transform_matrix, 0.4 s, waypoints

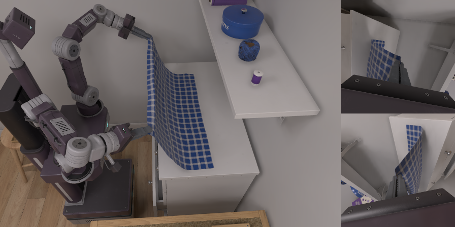R 402 -218 1146, 71 56 -43, -51 -1 -86, 2. L 404 391 1144, 87 -4 -49, 49 0 87, 2. Camera 454 -729 1842, 4 64 -76, 100 -6 0
right matrix: 0.485 -0.506 0.714 0.402 -0.831 -0.011 0.557 -0.218 -0.273 -0.863 -0.425 1.146; gripper: 0.002
left matrix: 0.031 0.493 0.869 0.404 0.999 0.001 -0.037 0.391 -0.019 0.870 -0.493 1.144; gripper: 0.002

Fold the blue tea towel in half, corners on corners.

right matrix: 0.479 -0.471 0.740 0.382 -0.841 -0.005 0.541 -0.217 -0.252 -0.882 -0.399 1.245; gripper: 0.000
left matrix: 0.020 0.438 0.899 0.383 1.000 0.001 -0.023 0.391 -0.011 0.899 -0.438 1.243; gripper: 0.000
